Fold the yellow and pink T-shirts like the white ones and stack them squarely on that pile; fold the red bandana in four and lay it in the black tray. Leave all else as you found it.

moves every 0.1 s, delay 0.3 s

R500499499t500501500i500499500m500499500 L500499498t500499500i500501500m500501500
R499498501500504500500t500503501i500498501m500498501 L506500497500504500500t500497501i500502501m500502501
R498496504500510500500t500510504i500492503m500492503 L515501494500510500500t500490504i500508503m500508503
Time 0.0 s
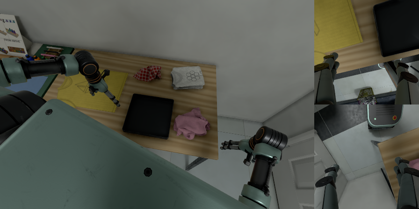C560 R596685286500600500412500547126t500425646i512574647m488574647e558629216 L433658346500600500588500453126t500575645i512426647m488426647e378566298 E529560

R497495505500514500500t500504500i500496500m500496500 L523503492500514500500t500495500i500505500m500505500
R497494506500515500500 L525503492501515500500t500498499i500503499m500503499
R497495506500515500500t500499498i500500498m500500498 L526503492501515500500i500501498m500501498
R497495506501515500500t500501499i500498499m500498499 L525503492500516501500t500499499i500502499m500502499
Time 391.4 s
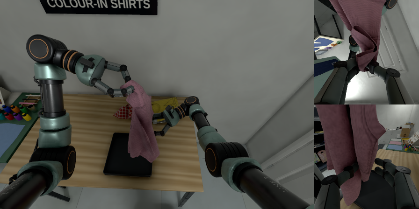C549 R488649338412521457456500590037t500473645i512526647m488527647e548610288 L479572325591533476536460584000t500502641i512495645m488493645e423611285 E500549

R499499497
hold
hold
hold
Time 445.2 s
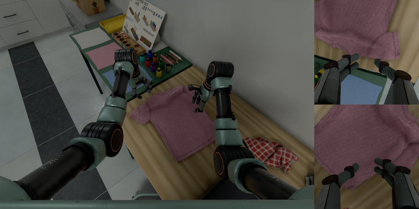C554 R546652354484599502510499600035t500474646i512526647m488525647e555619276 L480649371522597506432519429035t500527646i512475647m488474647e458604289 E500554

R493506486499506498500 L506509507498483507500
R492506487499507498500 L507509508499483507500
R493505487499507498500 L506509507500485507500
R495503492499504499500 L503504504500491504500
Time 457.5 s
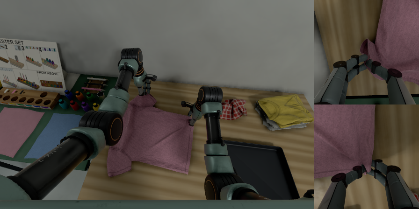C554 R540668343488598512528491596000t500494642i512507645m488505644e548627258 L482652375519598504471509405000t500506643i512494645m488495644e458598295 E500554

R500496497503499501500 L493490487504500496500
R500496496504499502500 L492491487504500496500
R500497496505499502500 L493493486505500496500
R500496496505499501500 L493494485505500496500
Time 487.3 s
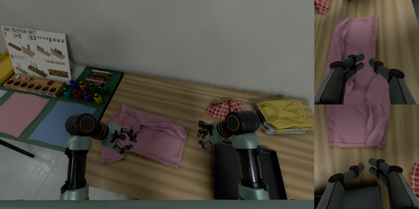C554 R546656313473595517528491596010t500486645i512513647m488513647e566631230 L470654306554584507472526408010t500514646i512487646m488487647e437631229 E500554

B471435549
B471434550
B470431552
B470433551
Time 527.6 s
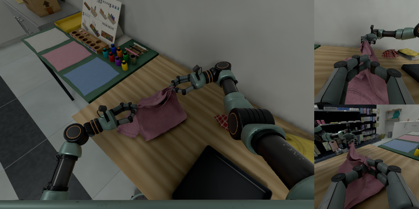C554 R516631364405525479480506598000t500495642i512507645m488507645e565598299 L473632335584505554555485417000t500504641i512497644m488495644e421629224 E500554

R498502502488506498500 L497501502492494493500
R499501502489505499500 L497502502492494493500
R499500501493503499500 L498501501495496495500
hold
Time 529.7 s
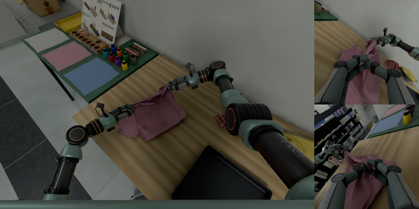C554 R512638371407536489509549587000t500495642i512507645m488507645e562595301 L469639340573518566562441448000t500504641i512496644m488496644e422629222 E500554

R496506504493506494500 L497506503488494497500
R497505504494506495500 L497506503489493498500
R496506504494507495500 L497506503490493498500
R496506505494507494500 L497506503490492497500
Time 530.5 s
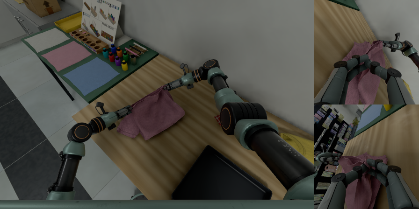C554 R508645377414550497534563570000t500495642i512508645m488507645e559594301 L465645343562536569562423484000t500504641i512496644m488496644e425630223 E500554

hold
hold
hold
hold
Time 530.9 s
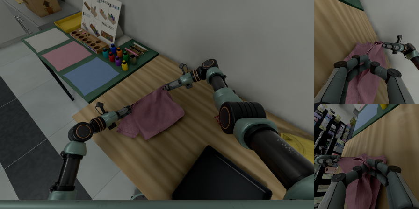C554 R508646377414552497537564568000t500495642i512508645m488507645e558594302 L465646344561538570562422489000t500504641i512496644m488496644e426630224 E500554

hold
hold
hold
hold
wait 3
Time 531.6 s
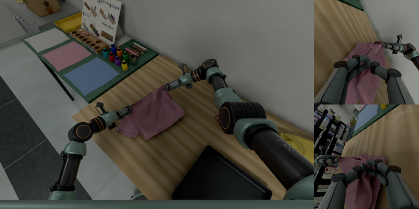C554 R508646377414552497537564568000t500495642i512508645m488507645e558594302 L465646344561538570562422488000t500504641i512496644m488496644e427630224 E500554

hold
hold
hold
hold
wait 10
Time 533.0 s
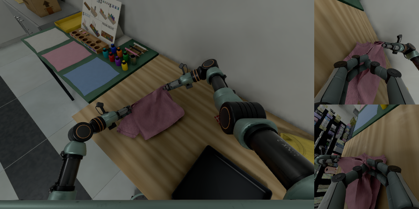C554 R508646377414552497537564568000t500495642i512508645m488507645e558594302 L465646344561538570562422488000t500504641i512496644m488496644e427630224 E500554

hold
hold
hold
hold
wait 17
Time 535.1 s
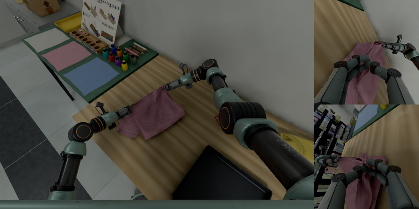C554 R508646377414552497537564568000t500495642i512508645m488507645e558594302 L465646344561538570562422488000t500504641i512496644m488496644e427630224 E500554

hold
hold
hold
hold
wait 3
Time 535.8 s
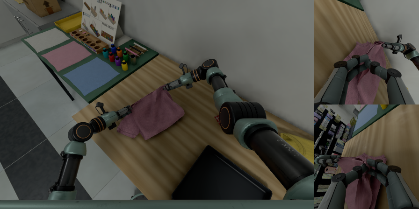C554 R508646377414552497537564568000t500495642i512508645m488507645e558594302 L465646344561538570562422488000t500504641i512496644m488496644e427630224 E500554

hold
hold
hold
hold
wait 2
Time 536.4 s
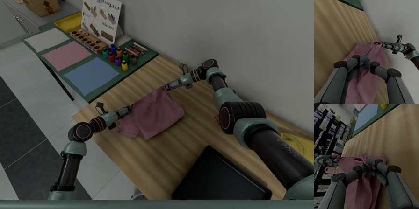C554 R508646377414552497537564568000t500495642i512508645m488507645e558594302 L465646344561538570562422488000t500504641i512496644m488496644e427630224 E500554

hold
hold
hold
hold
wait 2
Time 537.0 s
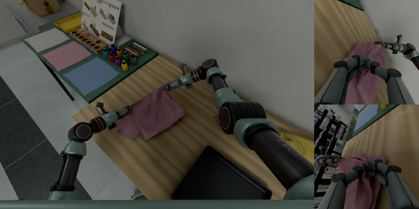C554 R508646377414552497537564568000t500495642i512508645m488507645e558594302 L465646344561538570562422488000t500504641i512496644m488496644e427630224 E500554

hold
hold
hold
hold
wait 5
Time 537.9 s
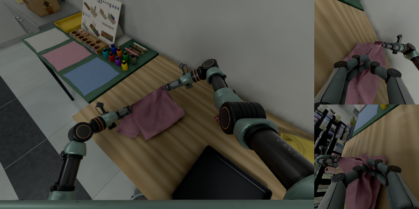C554 R508646377414552497537564568000t500495642i512508645m488507645e558594302 L465646344561538570562422488000t500504641i512496644m488496644e427630224 E500554

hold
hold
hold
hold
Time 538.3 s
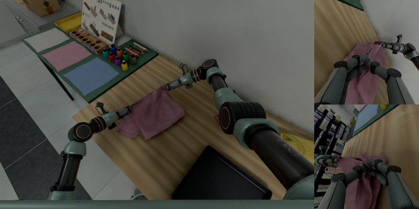C554 R508646377414552497537564568000t500495642i512508645m488507645e558594302 L465646344561538570562422488000t500504641i512496644m488496644e427630224 E500554

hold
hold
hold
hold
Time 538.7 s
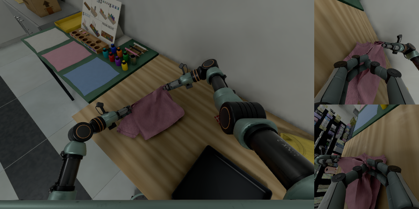C554 R508646377414552497537564568000t500495642i512508645m488507645e558594302 L465646344561538570562422488000t500504641i512496644m488496644e427630224 E500554

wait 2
R499501499498501497500 L500503500495500500500
R498505500496502493500 L499506501491500500500
R497506501496503491500 L499508502488499500500
R497506502496504491500 L498508502488499500500
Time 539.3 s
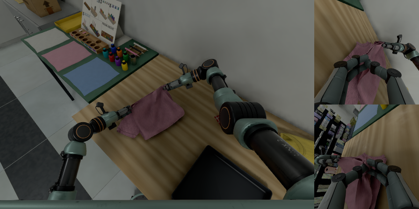C554 R508646377414552497537564568000t500495642i512508645m488507645e558594302 L465646344561538570562422488000t500504641i512496644m488496644e427630224 E500554

R498506501496504491500 L499507502488498500500
R498506501496504492500 L499507502488498501500i500514493
R498506501497504492500 L499507502487497501500
R497506501497504491500 L499508502487496502500
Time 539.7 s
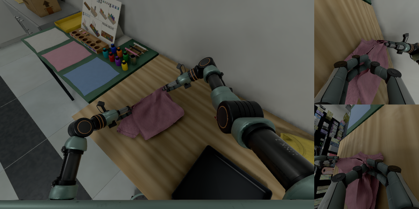C554 R507648378419559497545563563000t500495642i512508645m488507645e556593302 L465649345560546565562421499000t500504641i512496644m488496644e427631228 E500554

R497507501497504491500 L499508502488495502500
R498506500498504492500 L500507501489496501500
R499503499 L500503501492497501500
R499500498500501498500 L500501500
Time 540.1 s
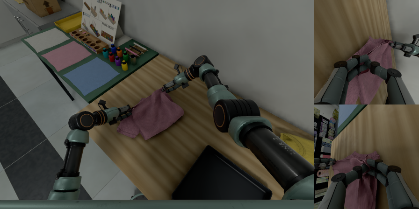C554 R506652379428570499557560556000t500495642i512508645m488507645e553592303 L464653346557559557562424517000t500504641i512496644m488496644e429631234 E500554

L500499499
hold
hold
hold
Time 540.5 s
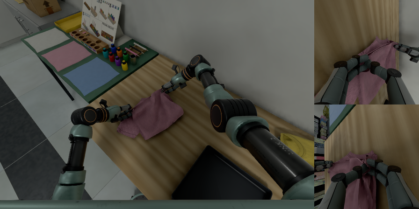C554 R506654380433575500563557553000t500495642i512508645m488507645e551592302 L464656346554566552562427528000t500504641i512496644m488496644e431631237 E500554

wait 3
Rt500516491i500485493m500485493 Lt500483490
Rt500511495i500490496m500490496 Lt500488494i500509496m500509496
Rt500509496i500491496m500492496 Lt500501500i500498500m500498500
Rt500505498i500494498m500495498 Lt500509504i500492503m500492503
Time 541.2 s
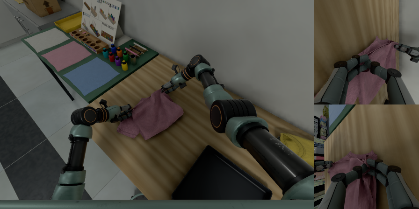C554 R505654380434575500563556553000t500495642i512508645m488507645e551592302 L464656346554566552562427528000t500504641i512496644m488496644e431631237 E500554

Rt500497501i500501500m500501500 Lt500511504i500490503m500491503
Rt500492503i500505501m500505501 Lt500510504i500491503m500492502
Rt500491503i500505501m500506501 Lt500504501i500496501m500496501
Rt500493502i500505501m500505501 Li500499500m500499500
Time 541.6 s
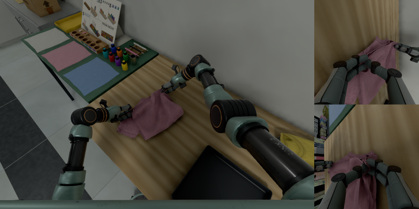C554 R506654380434575500563556553000t500494643i512508645m488508645e551592302 L464656346554566552562427528000t500506643i512494645m488493645e431631237 E500554

Rt500494501i500505501m500505501 Lt500502499i500498499m500498499
Rt500497500 Lt500502500m500498500
Ri500502500m500502500
hold
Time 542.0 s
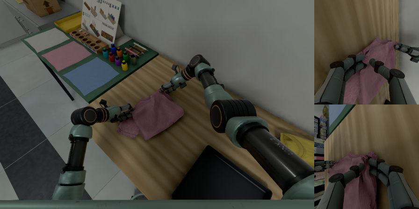C554 R506654380434575500563556553010t500486645i512513646m488513646e551592302 L464656346554566552562427528011t500515646i512486647m488486647e431631237 E500554

Rt500497500i500503500m500503500 Lt500503500i500497500m500497500
hold
hold
hold
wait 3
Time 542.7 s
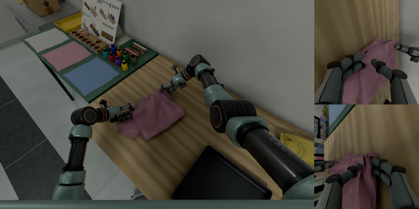C554 R506654380434575500563556553022t500480646i512519647m488519647e551592302 L464656346554566552562427528020t500519646i512482646m488482647e431631237 E500554

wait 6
R501498498
hold
hold
hold
R504498501501500500500 L497499497
R508498503502501500500 L493498494
R510497504502502499500 L491497492
R509497504502502499500 L490496492
R509495504 L491496493
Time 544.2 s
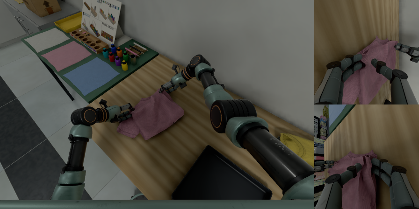C554 R506654380434575500563556553022t500480646i512519647m488519647e551592302 L463656346554566552562427528020t500519646i512482646m488482647e431631237 E500554

R510493504501501500500 L491494493501500500500
R510489503 L492489493
R510484503 L492484493
R510479503499499500500 L492479493
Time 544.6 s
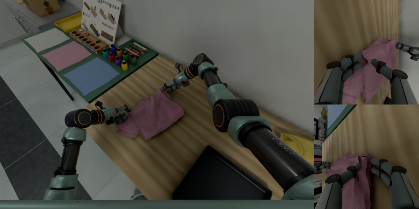C554 R510653383434575503565554553022t500480646i512519647m488519647e553592303 L459655343554566552562427529020t500519646i512482646m488482647e425630234 E500554

R509477502498498501500 L493478493
R505484500 L495486496
hold
hold
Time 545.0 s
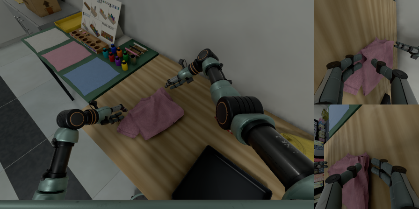C554 R514647385434575503565554553022t500480646i512519647m488519647e555589304 L456649341554566553562427528020t500519646i512482646m488482647e418629232 E500554

hold
B500502498
B500509491
B500519480
